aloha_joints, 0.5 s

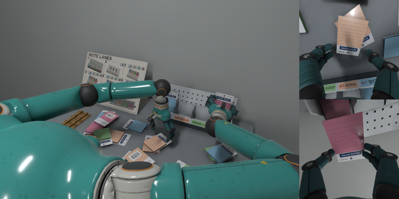R joints 71 83 -73 111 -9 -44 27, 652 -337 191, 99 1 -17, 2 98 18, 69, tips 0 -44 146, 12 43 147, -12 42 146. L joints 94 9 -61 61 75 -95 -41, 491 -109 61, 0 -1 -100, 33 94 -1, 82, tips 0 50 145, 12 -49 147, -12 -49 147. Torso joints 465. Base. Camera -161 -363 690, 76 36 -54, 43 -90 -1
[1.646, 0.162, -1.068, 1.068, 1.301, -1.665, -0.715, 0.65, 0.000, 0.050, 0.145, 0.012, -0.049, 0.147, -0.012, -0.049, 0.147, 1.247, 1.442, -1.274, 1.932, -0.157, -0.770, 0.477, 0.55, 0.000, -0.044, 0.146, 0.012, 0.043, 0.147, -0.012, 0.042, 0.146, 0.465, 0.000, 0.000, 0.000]

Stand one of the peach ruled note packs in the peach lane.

[1.644, 0.162, -1.069, 1.067, 1.300, -1.663, -0.716, 0.65, 0.000, 0.051, 0.145, 0.012, -0.049, 0.147, -0.012, -0.049, 0.147, 1.192, 1.353, -1.246, 1.771, -0.329, -0.707, 0.537, 0.43, 0.000, -0.033, 0.145, 0.012, 0.032, 0.146, -0.012, 0.034, 0.146, 0.465, 0.000, 0.000, 0.000]
